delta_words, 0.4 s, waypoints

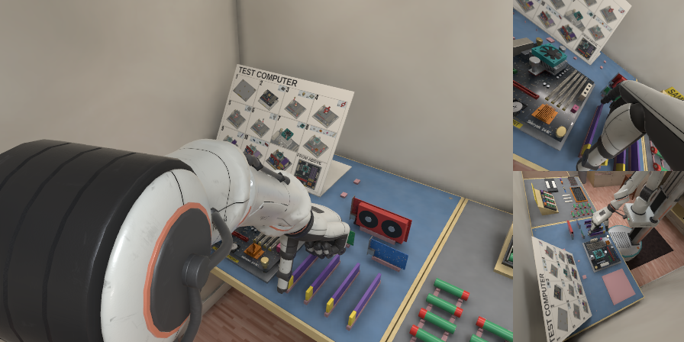R 82 629 580, -2 100 0, 63 1 78, 99, tips 21 -15 175, 21 148 176, 9 62 106, -14 57 94, -30 56 84. Base. Camera 667, -2 56 83, 100 4 0

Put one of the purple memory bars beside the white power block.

R right 1 up 1 away 1 close 1t500500500i500500500m499500500r500500500l500500500 B500500500
